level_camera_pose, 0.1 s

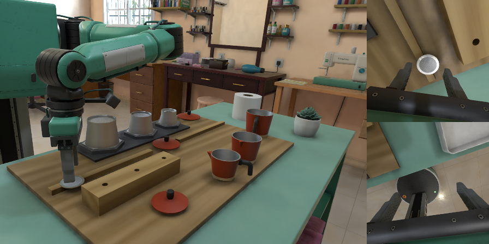R -521 70 497, 0 100 -1, -74 0 -67, 110. L -221 277 495, 0 100 0, 28 0 -96, 62. Base. Camera 337, 2 31 95, 100 -6 0
R370518374500600499426500433110 L445569374500600500528500404062 B500500500

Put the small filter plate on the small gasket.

L445570374
